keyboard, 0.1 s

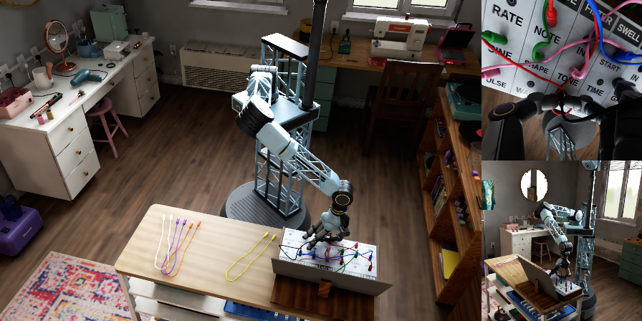R 389 1347 1083, -6 100 -5, -99 -6 -10, 6, tips 0 -16 157, 30 98 175, 0 12 159, -30 102 174. Base. Camera 1410, 0 63 77, 100 0 0

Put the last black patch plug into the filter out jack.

> x6 thumb 0 -5 4 index 0 7 -4 middle 0 9 8 ring 0 3 -3
